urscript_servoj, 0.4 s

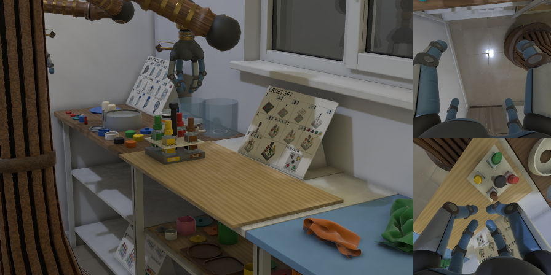R joints 38 64 -96 122 64 -98 83, 516 -48 298, 1 1 -100, 100 0 1, 34, tips 0 -27 179, 27 -1 179, 0 27 179, -27 0 179. L joints 21 68 101 130 -66 -97 -21, 111 655 309, 0 0 -100, 66 -75 0, 195, tips 0 110 179, 110 0 179, 0 -110 179, -110 0 179. Torso joints 560. Base. Camera -548 -2062 698, 48 84 -25, 87 -49 0
servoj([0.6665, 1.1113, -1.6720, 2.1232, 1.1133, -1.7155, 1.4480]) # right
rq_move(210) # right
set_thumb([0.000, -0.027, 0.179]) # right
set_index([0.027, -0.001, 0.179]) # right
set_middle([0.000, 0.027, 0.179]) # right
set_ring([-0.027, 0.000, 0.179]) # right
servoj([0.3594, 1.1855, 1.7563, 2.2776, -1.1547, -1.6853, -0.3588]) # left
rq_move(0) # left
set_thumb([0.000, 0.110, 0.179]) # left
set_index([0.110, 0.000, 0.179]) # left
set_middle([0.000, -0.110, 0.179]) # left
set_ring([-0.110, 0.000, 0.179]) # left
set_torso([0.560])
set_base([0.000, 0.000, 0.0000])

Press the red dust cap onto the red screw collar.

servoj([0.9388, 1.1421, -1.7646, 2.2531, 1.1151, -1.6945, 1.3327]) # right
set_thumb([0.000, -0.027, 0.178]) # right
set_ring([-0.027, 0.000, 0.178]) # right
servoj([0.3596, 1.1859, 1.7551, 2.2763, -1.1555, -1.6849, -0.3574]) # left
